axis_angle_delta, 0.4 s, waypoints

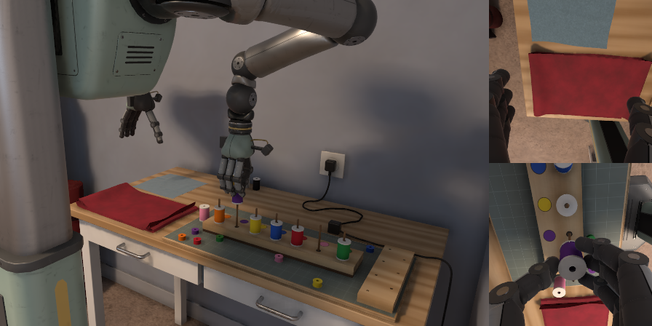R 398 -111 147, -4 -1 -100, -100 -2 4, 24, tips 0 -20 144, 23 14 146, 0 22 147, -23 15 146. L 480 319 213, 0 0 -100, 0 -100 0, 126, tips 0 76 145, 23 -74 147, 0 -74 147, -23 -74 147. Base. Camera -423 -632 501, 82 50 -28, 53 -85 3

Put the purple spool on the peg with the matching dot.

right position: 0.0 0.0 -2.0; gripper: 0.9; thumb: 0.0 0.5 -0.1; index: 0.0 0.0 0.0; middle: 0.0 -0.7 -0.2; ring: 0.0 0.0 0.0
left position: 0.0 0.0 0.0
base: 0.0 0.0 0.0
